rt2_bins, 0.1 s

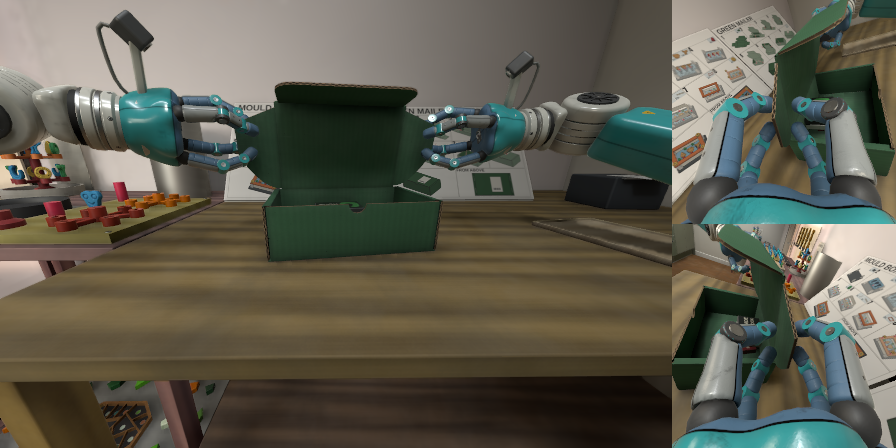R 561 -151 147, 16 98 -9, 89 -18 -41, 26, tips 0 -19 123, 20 0 123, 0 20 123, -20 0 123. L 507 126 147, 54 -84 -8, -75 -52 41, 26, tips 0 20 123, 20 0 123, 0 -19 123, -20 0 124. Base. Head 0 17. Camera 171 0 125, 96 0 -30, 0 -100 0

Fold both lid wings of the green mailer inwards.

0 128 128 128 128 128 128 212 128 130 128 126 128 128 128 126 128 130 128 128 128 128 128 128 128 128 215 128 126 128 128 128 128 128 130 128 130 128 128 128 128 128 128 128
